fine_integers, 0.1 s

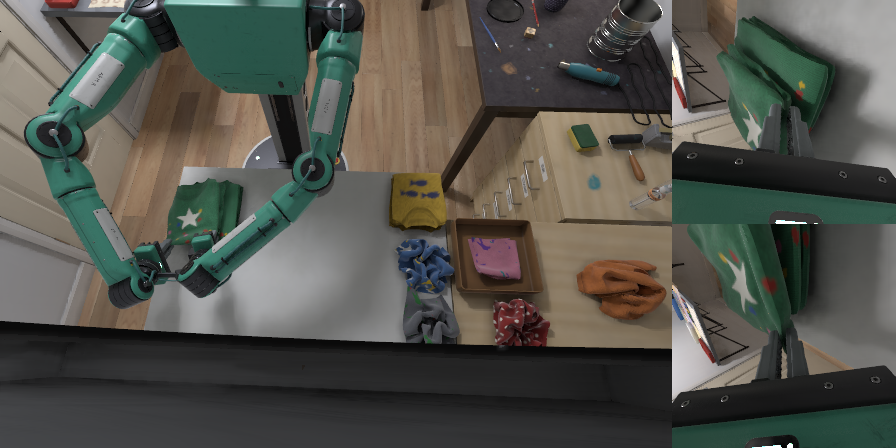R 595 -240 68, -76 -9 -65, 64 13 -76, 7. L 565 -110 73, -73 -22 -65, 64 12 -76, 8. Base. Camera 866 278 970, -37 -3 -93, -5 100 -1
59534,-23996,6843,-15620,-18546,8160,674,56472,-10957,7317,-15442,-19433,9438,835,0,0,0

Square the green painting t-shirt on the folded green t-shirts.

58543,-24188,9268,-15883,-19156,7633,468,55570,-11033,9367,-15775,-20047,8943,863,-8,-22,-5
